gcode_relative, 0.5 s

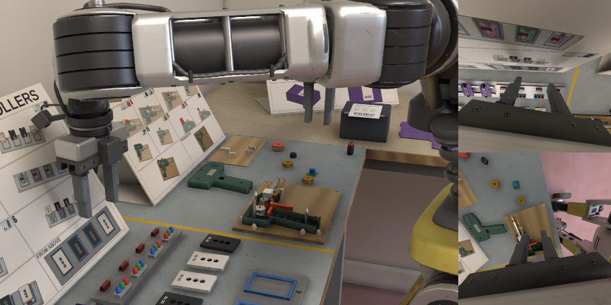R 288 -117 173, 0 0 -100, -98 -20 0, 26. L 475 278 100, 0 0 -100, 11 -99 0, 52. Base. Camera -163 810 495, 54 -76 -36, -82 -58 -1

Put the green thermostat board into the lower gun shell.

T1 G91 G1 X46.8 Y-85.0 Z-64.4 A-0.1 B0.1 C-2.8 S26.1
